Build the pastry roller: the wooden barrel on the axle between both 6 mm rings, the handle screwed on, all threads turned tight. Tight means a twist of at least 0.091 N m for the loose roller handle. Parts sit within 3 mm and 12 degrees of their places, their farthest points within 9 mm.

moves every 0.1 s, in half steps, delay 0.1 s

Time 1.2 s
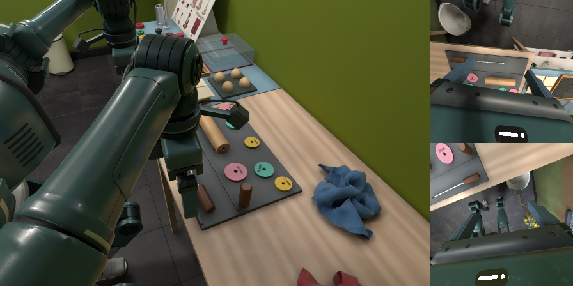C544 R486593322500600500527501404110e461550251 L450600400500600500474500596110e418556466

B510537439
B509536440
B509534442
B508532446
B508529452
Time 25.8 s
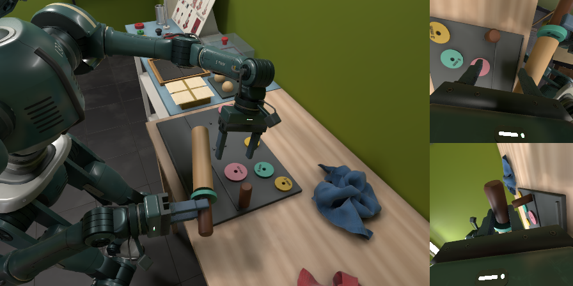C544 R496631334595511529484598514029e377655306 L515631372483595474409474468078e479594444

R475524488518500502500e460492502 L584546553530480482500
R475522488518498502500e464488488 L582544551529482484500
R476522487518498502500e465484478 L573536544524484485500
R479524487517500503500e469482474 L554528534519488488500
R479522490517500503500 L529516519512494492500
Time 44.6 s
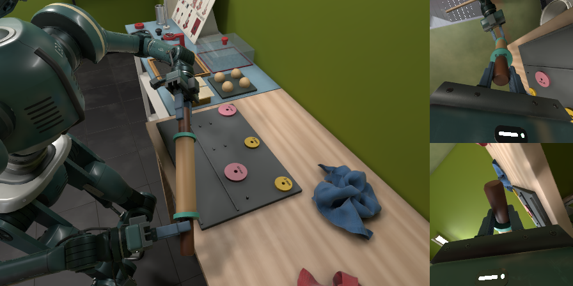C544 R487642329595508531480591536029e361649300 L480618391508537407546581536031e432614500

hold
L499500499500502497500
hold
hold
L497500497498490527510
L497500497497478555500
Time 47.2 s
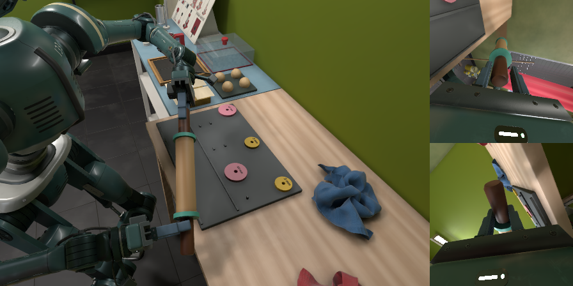C544 R487642329595508531480591535029e361649300 L481618391507537407501407463041e436599504

L500500500493460600500e506480503
L499500501493460600500
L499498501493458600500
L497500500493458603500
L499500499492460602500
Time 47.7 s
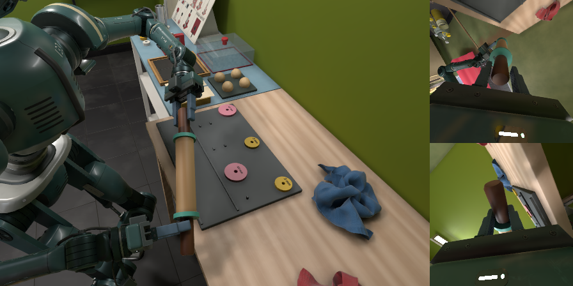C544 R487642329595508531480591535029e361649300 L481618391507537408584448485041e437595505

L499500499493460600500
L500500500493460600500
L500498500492460599500
L500498500494466586500
L500500500496474571500
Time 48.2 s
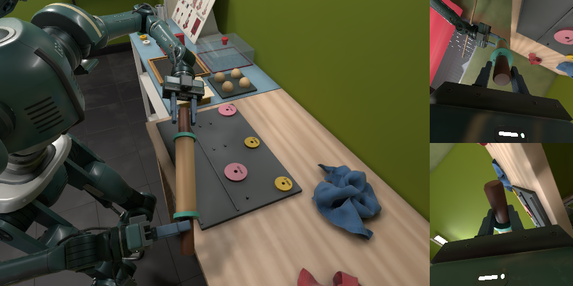C544 R487641329595508531480591535029e361649300 L481618391508537407591536522041e437592505

L500502500498484541500
hold
hold
hold
L499498501502512473488
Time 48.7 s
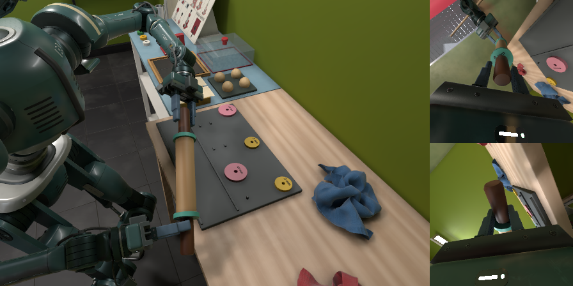C544 R487641329595508531480591535029e361649300 L481618391507537408571563531041e438591505

L500498500504522444500
L500500500505532421500
L499500499506538408500
L499500499507540400500
L499500499507540400497
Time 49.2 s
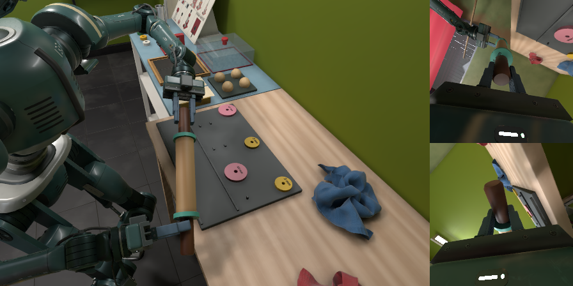C544 R487642329595508531480591536029e361649300 L481618391507538408597517514031e437593505

L499500499507540400500
L499500499507542400500
L499500499507542400500
L500500500508542398500
L499500499508542398500
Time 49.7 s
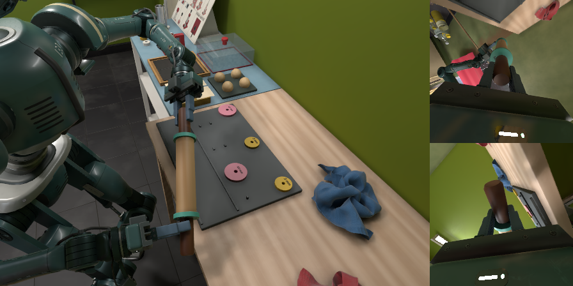C544 R487642329595508531480591536029e361649301 L481618391508537408571433479031e436596505

L499500499507542400500
L499500499507542400500e499510499
L500500500508542398500
L500500500508540398500
L500500500507540400500
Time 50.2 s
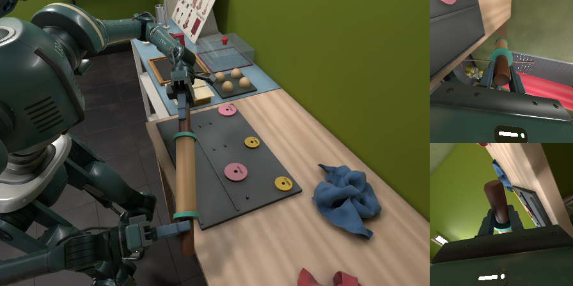C544 R487641329595508531480591536029e361649301 L481618391507537408479410462031e436599504

L500500500507542400500
L500500500508542398500
L499500499508540398500
L499500499507540400500
L500500500507542400500
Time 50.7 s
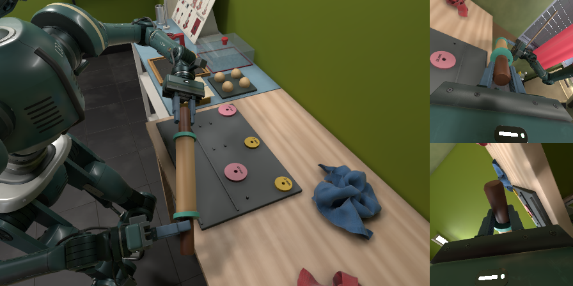C544 R487641329595508531480591536029e361649300 L481618391507538408407470480031e435604503

L500500500508542398500e499512496
L499500499508540398500
L499500499507542400500
L499500499507542400500
L499500499508542398500
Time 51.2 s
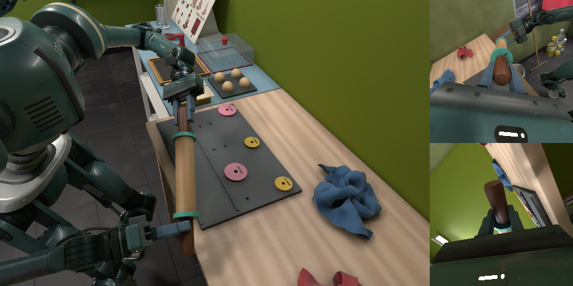C544 R487641329595508531480591536029e361649300 L481618391507537408420557517031e434608502

L499500499508542398500
L499500499507542400500
L499500499507540400500e499516493
L499500499508540401500
L500500500508536412500
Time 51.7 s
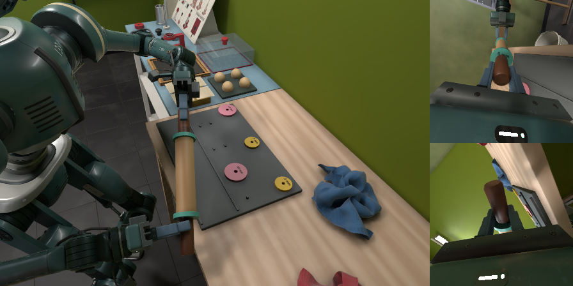C544 R487642329595508532480591536029e361649300 L481618390508537407506592538031e433613500

L500500500506528431500
L500500500504516460500
hold
hold
L499500499500500500500
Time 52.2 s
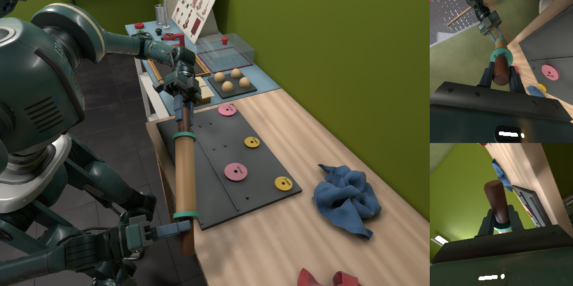C544 R487641329595508532480591536029e361649300 L481618390507537408557574535031e432615499

hold
L500500500500498506511
L500500500498490527500
L500500500497480552500
L500500500495470576500
L500500500494462592500
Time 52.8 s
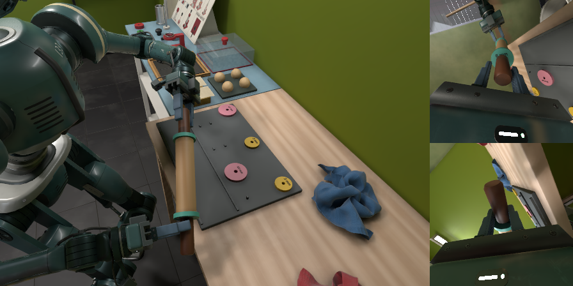C544 R487642329595508531480591535029e361649300 L481618390507537408539584537042e433615499

L499500501492460599500e503476511
L499500501492460602500
L500500500492460602500
L500500500493460600500
L500500500493460600500
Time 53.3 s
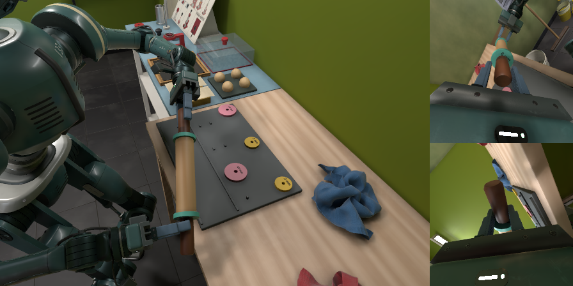C544 R487642329595508531480591535029e361649300 L481618390507537407448580528042e434610502

L500498500493460600500
L499500499493460600500
L500500500493460600500
L499500501493460600500
L499500501493458600500
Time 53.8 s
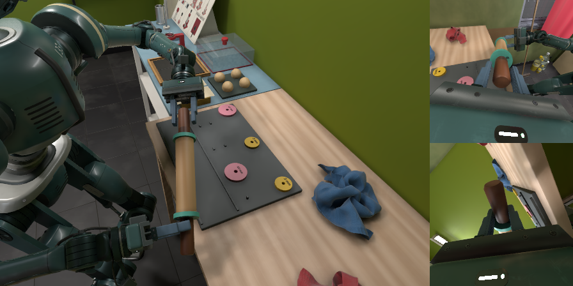C544 R487641329595508531480591535029e361649300 L481618390507538408400505495042e435606503

L499498499493458600500
L500498500493460600500
L500500500492460602500
L500500500491460600500
L500500500492460599500
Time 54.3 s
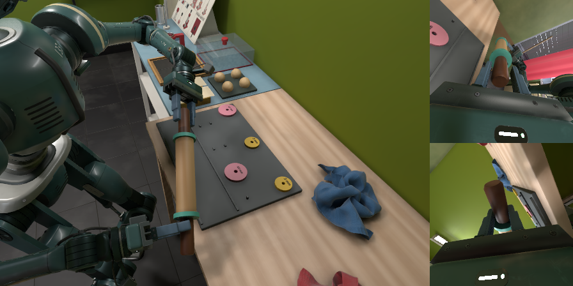C544 R487642329595508531480591535029e361649300 L481618390507538408443425465042e436602504

L499500501493460600500
L500500500493460600500
L500500500493460600500e506478503
L500500500493460600500
L500500500493460600500
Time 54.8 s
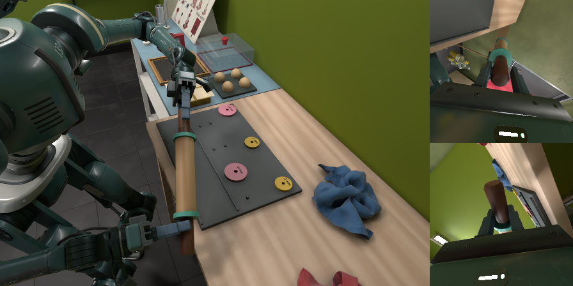C544 R487641329595508531480591535029e361649300 L481618390507537407537413468042e436598504

L497500500493460600500
L500498500493460600500
L500498500493460600500
L500500500493460600500
L499500501493460600500
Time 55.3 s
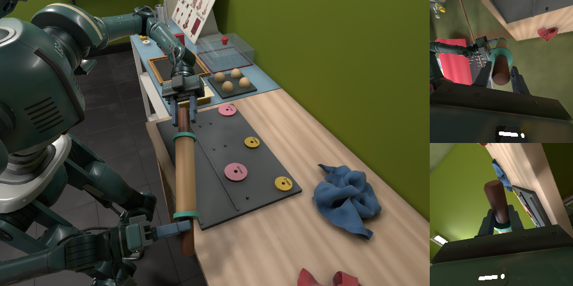C544 R487642329595508531480591535029e361649300 L481618390507537408598479499042e437594505

L499500501492460599500
L500500500494466586500
L499500499494474569500
L499500499498484541500
hold
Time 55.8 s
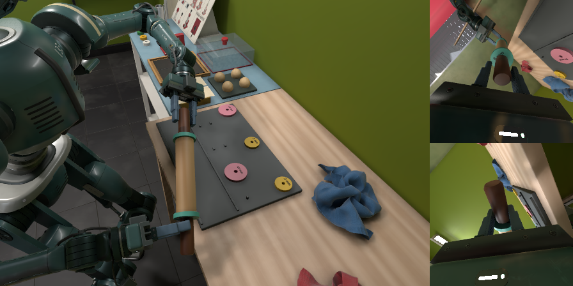C544 R487642329595508531480591535029e361649300 L481618390507537407578556528042e438591505

hold
hold
L500500500502512473487
L500500500503522445500
L500500500505532421500
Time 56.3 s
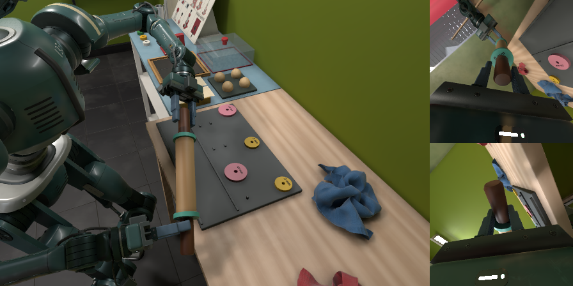C544 R487642329595508531480591535029e361649300 L481618390507538408578556529041e438591505

L499500499506536408500
L499500499508540401500
L500500500507540400500
L500500500507542400500
L499500501507542400500
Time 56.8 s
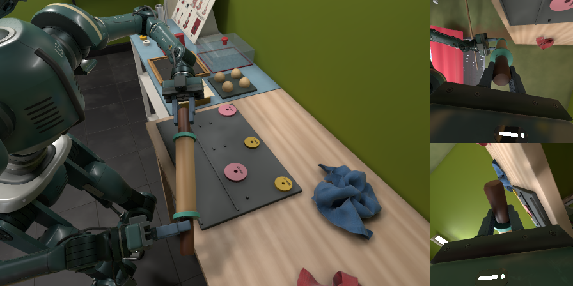C544 R487642329595508531480591536029e361649300 L481618390508538408597478499031e437594505

L497500500507542400500
L499500499507540400500
L500498500507542400500
L500498500508542398500
L500500500507540400500
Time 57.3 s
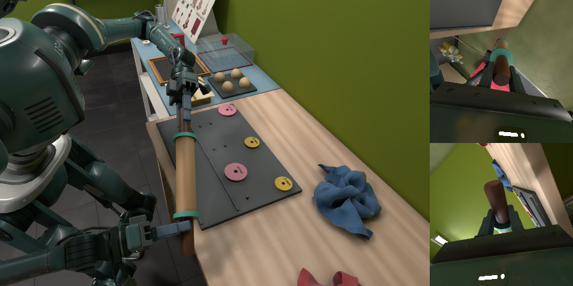C544 R487642329595508531480591536029e361650301 L481618390507537408535412467031e436598504

L500500500507540400500e499506499
R499498501501498499500 L500500500507540400500
L500498500508540398500
L500500500508540398500
L500500500507542400500
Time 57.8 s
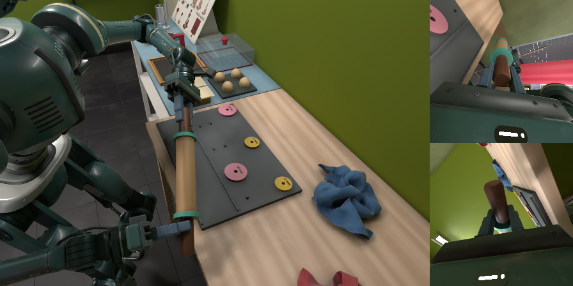C544 R487641329595508531480591536029e361649301 L481618390507537408441427466031e436601504

L500500500507542400500
R500496500500496497500 L500498500507540400500
L499498499507540400500
L500500500507540400500
L499500501508542398500
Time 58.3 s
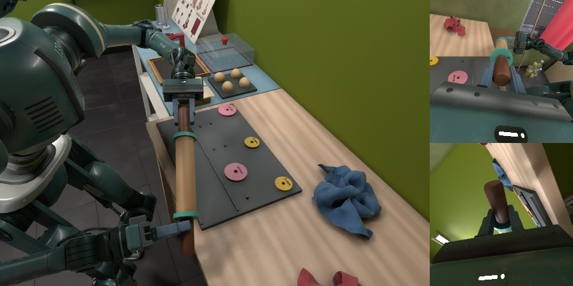C544 R487641329595508532481591536029e361649299 L481618390507537408400507495031e435606503

L499498501508542398500
R499498501 L500498500507542400500
L500500500508542401500e499512496
L500500500507540400500
L497500500507540400500
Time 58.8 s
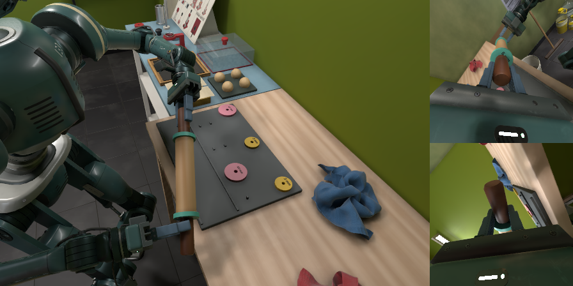C544 R487641329594508532480591536029e361649299 L481618390507537408450582529031e434610501

L497500500508540398500
L500498500508540401500
R500498500500500500500 L500500500506536414500
L500500500506528431500
L500500500504516460500
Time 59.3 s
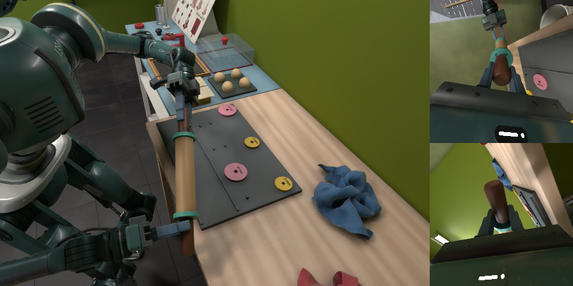C544 R487641329594508532480591536029e361649299 L481618390507537407541583537031e433615499

hold
hold
hold
L499500501499490525510
L499500501497478555500
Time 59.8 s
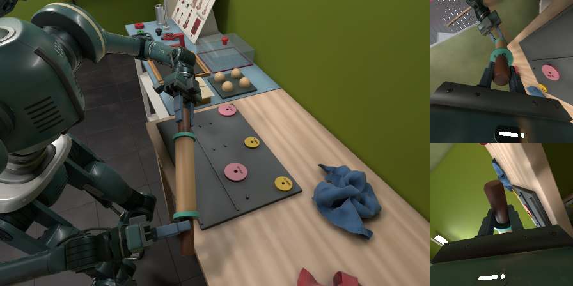C544 R487642329594508532480591536029e361649299 L481619390507537407558574534031e432616499

L500500500495470579500
L499500499492464593500
L500498500492460599500e504478510
L499500501493460600500
L500498500493460600500
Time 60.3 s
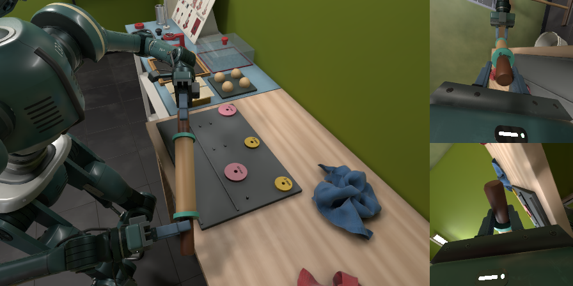C544 R487642329594508532480592535029e361649298 L481619390507537407486592536041e433612500

L500500500493460600500
L500500500493460600500
L500500500492460602500
L500500500492458602500
L500500500493458600500
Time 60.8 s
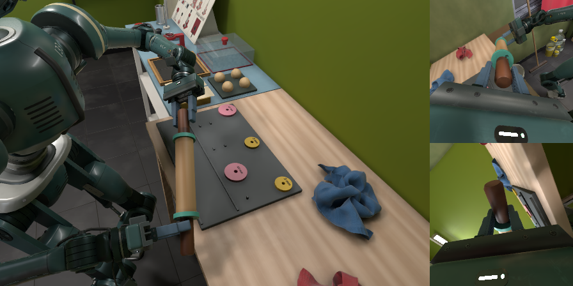C544 R487642329594508532480592535029e361649299 L481618390507537407409541510041e434608502

L497500500493460600500
L497500500493460600500
L500500500493460600500
L500498500493460600500
L500498500493460600500e506482503
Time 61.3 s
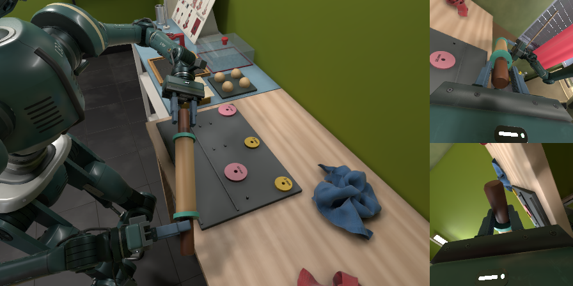C544 R487642329594508532480592534029e361649299 L481619390507538408416453474041e435604503

L500500500493460600500
L500500500493460600500
L499500501493458600500
L499500501493458600500
L499500499491460600500
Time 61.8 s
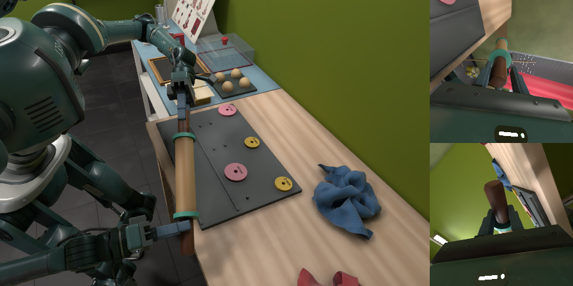C544 R487642329594508532480592535029e361649299 L481618390507538408498408462041e436600504

L500500500492460602500
L500500500493460600500
L500500500493460600500
L499500499493460600500
L500500500493460600500
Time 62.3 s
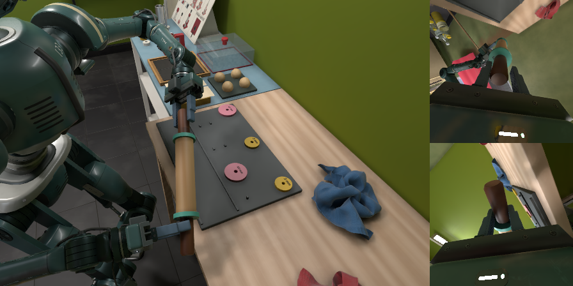C544 R487642329594508532480592535029e361649299 L481618390507537407582446484041e437596504

L499498501493460600500
L499500501493460600500
L500500500494460597500
L500500500494466586500
L500500500494472569500
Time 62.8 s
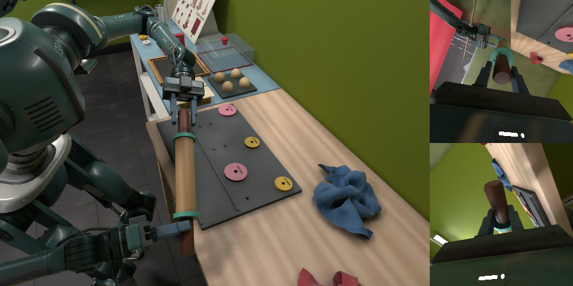C544 R487642329594508532480592535029e361649299 L481619390507538408592532521041e438593505

L500500500498484541500
hold
hold
hold
L500500500502510473488
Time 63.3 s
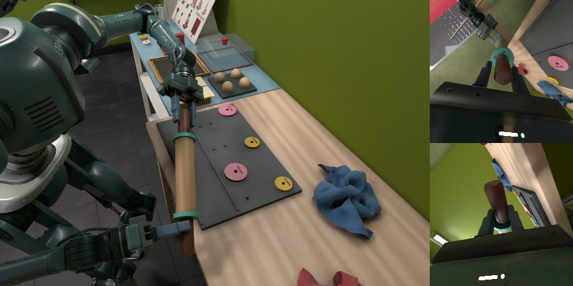C544 R487642329594508532480592535029e361649299 L481618390507538408573561530041e438592505

L500500500503522445500e500500500
L499500499505532421500
L500498500506538405500
R499498501504500499500 L499498501507540400500
L499500501507540400500
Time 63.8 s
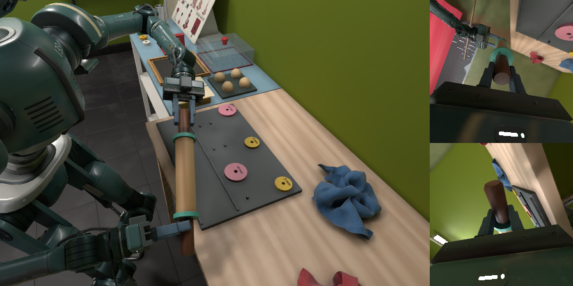C544 R487642329594508532480592535029e361649299 L481619390507538408598513513031e438593505

R500496500 L500500500507540400500
L500500500507542400500
L500498500507542400500
L499500501507540400500
L499500501507540400500
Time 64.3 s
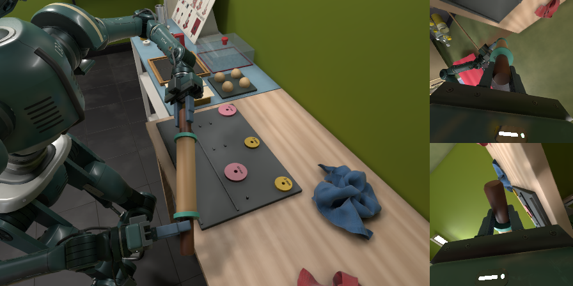C544 R487642329595508531480591535029e361649300 L481619390507537408568431477031e437597504

L500500500508542398500
L500498500508542398500
L500498500507540400500
L499500501508540401500
L500500500508540398500
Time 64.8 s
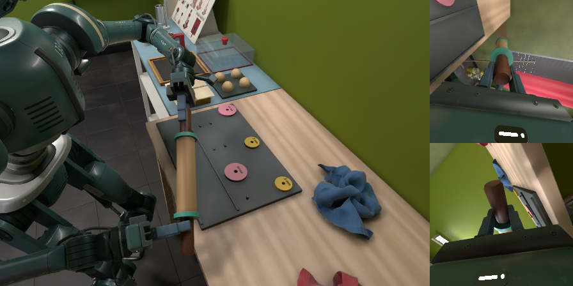C544 R487641329595508531481591536029e361649300 L481619390507537407476410462031e436601504

L500500500508540398500
L500498500507540400500e500508497
L500498500507540400500
L500498500507540400500
R499500501497498500500 L499498499508542398500
